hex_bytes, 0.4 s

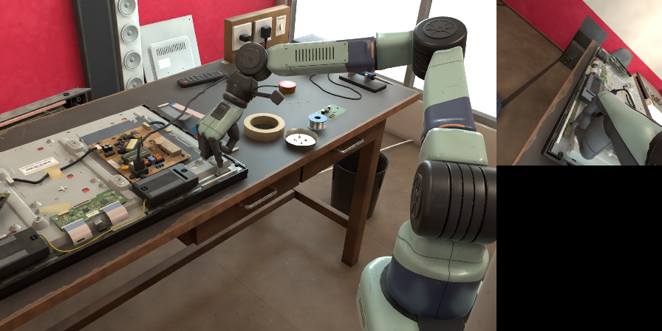R -46 632 978, 0 100 0, -74 0 -68, 0, tips 22 44 80, 17 47 124, 6 44 74, -10 40 66, -22 39 60. Camera 686, 2 55 84, 100 -3 0

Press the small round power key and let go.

7FE804875800800800FFF800800800800800800800800800800800800800800800
